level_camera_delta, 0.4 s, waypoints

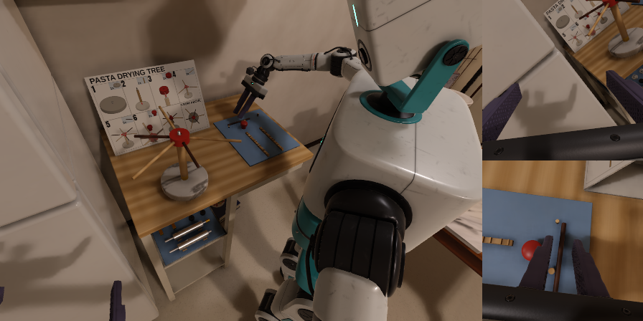R 44 652 941, -44 86 -27, -52 0 85, 30. L -221 399 96, -38 33 87, 88 43 21, 128. Base. Camera 716, 6 72 69, 100 -9 0

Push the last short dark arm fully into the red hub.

R502540501500500500495 L500500500 B500500500
